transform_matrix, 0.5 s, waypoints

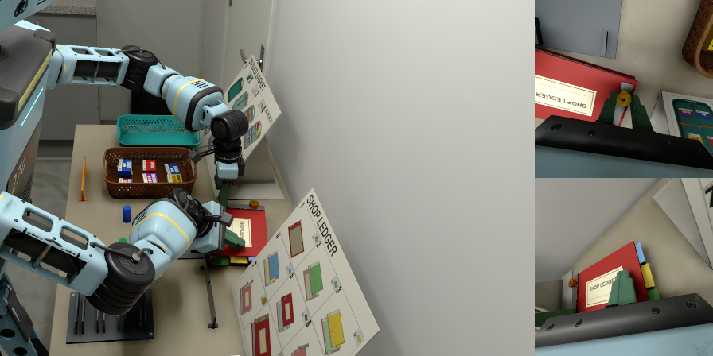R 535 106 49, 72 31 -62, -1 -88 -47, 0. L 500 286 56, 0 -1 -100, -6 100 -1, 24. Base. Camera 417 -1147 965, 11 86 -50, 99 -7 11
right matrix: 0.691 -0.014 0.723 0.535 -0.346 -0.885 0.313 0.106 0.635 -0.466 -0.616 0.049; gripper: 0.000
left matrix: -0.998 -0.061 0.002 0.500 -0.061 0.998 -0.006 0.286 -0.002 -0.006 -1.000 0.056; gripper: 0.024
base: 0.000 0.000 0.000

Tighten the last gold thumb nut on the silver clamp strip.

right matrix: 0.695 -0.021 0.719 0.535 -0.344 -0.888 0.306 0.104 0.632 -0.460 -0.624 0.045
left matrix: -0.988 -0.155 -0.003 0.499 -0.155 0.988 -0.008 0.287 0.004 -0.008 -1.000 0.055; gripper: 0.034
